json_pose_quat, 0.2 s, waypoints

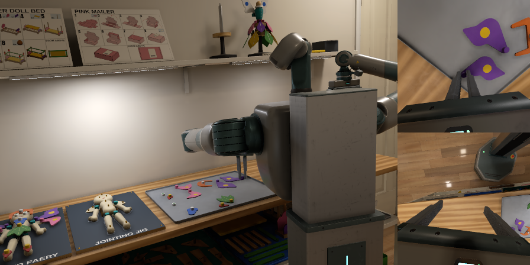R 419 -406 1111, 0 0 -100, 0 100 0, 128. L 687 7 800, 0 0 -100, 43 90 0, 16. Base. Camera -920 519 1356, 97 -18 -18, -19 -98 -8
{"right": {"position": [0.419, -0.406, 1.111], "rotation": [0.001, 0.000, -1.000, -0.001], "gripper": 0.128}, "left": {"position": [0.687, 0.007, 0.800], "rotation": [0.001, 0.221, 0.975, 0.000], "gripper": 0.016}, "base": [0.000, 0.000, 0.000]}

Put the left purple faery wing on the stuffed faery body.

{"left": {"position": [0.687, 0.007, 0.801], "rotation": [-0.001, 0.221, 0.975, 0.000], "gripper": 0.015}}
